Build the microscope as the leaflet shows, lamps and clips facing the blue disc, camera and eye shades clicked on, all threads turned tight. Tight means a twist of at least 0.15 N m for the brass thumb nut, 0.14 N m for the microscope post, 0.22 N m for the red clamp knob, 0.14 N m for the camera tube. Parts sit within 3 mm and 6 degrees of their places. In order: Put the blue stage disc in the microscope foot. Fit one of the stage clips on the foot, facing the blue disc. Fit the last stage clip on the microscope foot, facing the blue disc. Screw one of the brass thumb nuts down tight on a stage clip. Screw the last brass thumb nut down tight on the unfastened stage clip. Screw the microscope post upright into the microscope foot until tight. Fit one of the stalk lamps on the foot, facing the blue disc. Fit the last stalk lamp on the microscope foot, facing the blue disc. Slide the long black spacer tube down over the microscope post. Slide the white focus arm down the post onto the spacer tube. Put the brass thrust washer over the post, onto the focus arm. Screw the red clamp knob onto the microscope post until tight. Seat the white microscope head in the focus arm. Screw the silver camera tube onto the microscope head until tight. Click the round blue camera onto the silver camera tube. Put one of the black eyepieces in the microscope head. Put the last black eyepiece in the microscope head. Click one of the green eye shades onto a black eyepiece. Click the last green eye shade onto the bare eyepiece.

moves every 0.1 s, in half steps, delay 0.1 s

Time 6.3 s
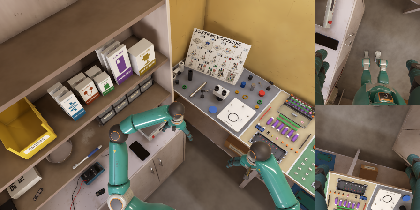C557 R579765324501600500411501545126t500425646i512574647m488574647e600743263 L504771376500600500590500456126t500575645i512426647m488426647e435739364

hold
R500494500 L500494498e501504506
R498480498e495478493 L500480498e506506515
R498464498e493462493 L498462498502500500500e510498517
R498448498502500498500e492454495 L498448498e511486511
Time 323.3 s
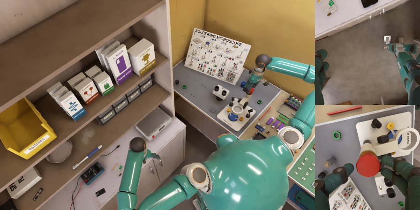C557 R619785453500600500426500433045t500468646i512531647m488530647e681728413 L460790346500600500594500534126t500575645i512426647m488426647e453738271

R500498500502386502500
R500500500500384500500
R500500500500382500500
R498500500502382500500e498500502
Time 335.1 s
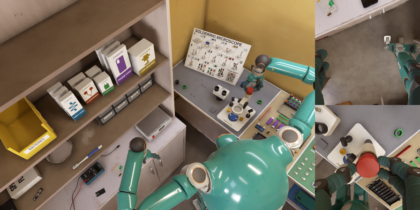C557 R618786453500600500600500494032t500474645i512524646m488524646e681731414 L460790346500600500594500534126t500575645i512426647m488426647e453738271

R502498502498616500500
R502500502500616498500
R502498500500616498500e498492498
R502498500498616500500
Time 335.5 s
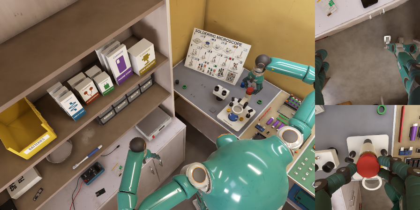C557 R618786453500600500561500421032t500475645i512524646m488524646e681731413 L460790346500600500594500534126t500575645i512426647m488426647e453738271

R502498500498616500500
R502498500498616500500e498492498
R502498500500616498500
R502498500500618498500
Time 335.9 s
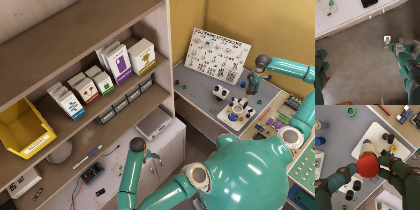C557 R619786453500600500479500402032t500475645i512524646m488524646e681729413 L460790346500600500594500534126t500575645i512426647m488426647e453738271

R502498500498616500500
R502498500498616500500e500490496
R500498498500616500500
R500498498500616500500
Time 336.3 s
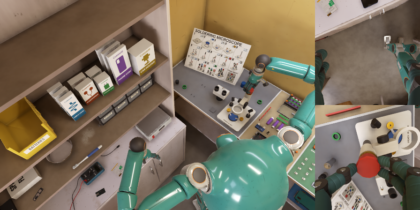C557 R619786453500600500412500453032t500475645i512525646m488524646e681728412 L460790346500600500594500534126t500575645i512426647m488426647e453738271

R500498500498608500500
R500498500498568500500
hold
R500498500500504500500
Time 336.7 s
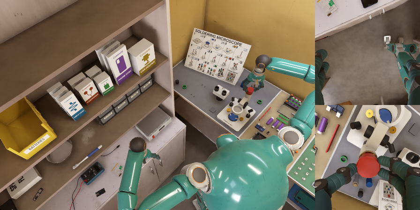C557 R619786453500600500403500523032t500475645i512524646m488524646e681727412 L460790346500600500594500534126t500575645i512426647m488426647e453738271

hold
hold
R500498500500498500500t500520493i500483495m500484495
R500498500500496500500t500507498i500494499m500494499
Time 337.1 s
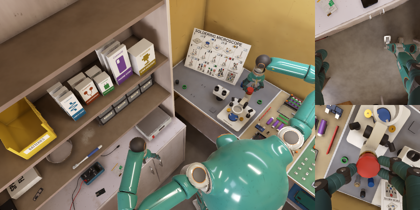C557 R619786453500600500403500524032t500475645i512524646m488524646e681727412 L460790346500600500594500534126t500575645i512426647m488426647e453738271

R500498500500492500500t500499500i500501500m500501500
R500500500500486500500t500498500i500502500m500502500
R500500500500476500500t500497500i500503500m500503500
R500500500500462500500t500497500i500504500m500504500
